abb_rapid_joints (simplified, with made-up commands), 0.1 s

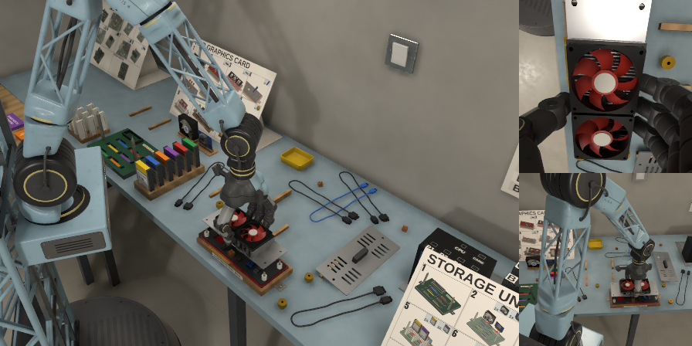R joints -2 17 -22 131 12 33 -56, 502 -141 99, 0 0 -100, 89 45 0, 70, tips 0 -50 176, 30 44 178, 0 44 178, -30 44 178. Torso joints 436. Base. Camera 275 -1038 983, 23 76 -61, 96 -28 0
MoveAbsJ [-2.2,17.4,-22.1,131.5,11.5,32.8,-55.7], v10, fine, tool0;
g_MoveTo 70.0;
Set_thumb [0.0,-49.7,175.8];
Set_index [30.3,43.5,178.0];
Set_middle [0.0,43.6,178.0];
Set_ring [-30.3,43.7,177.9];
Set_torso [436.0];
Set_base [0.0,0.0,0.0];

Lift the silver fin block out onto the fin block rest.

MoveAbsJ [-7.2,17.5,-23.4,130.6,11.8,33.8,-52.1], v200, fine, tool0;
g_MoveTo 55.0;
Set_thumb [0.0,-25.5,171.0];
Set_index [30.3,29.4,176.0];
Set_middle [0.0,29.5,176.0];
Set_ring [-30.3,29.6,175.9];
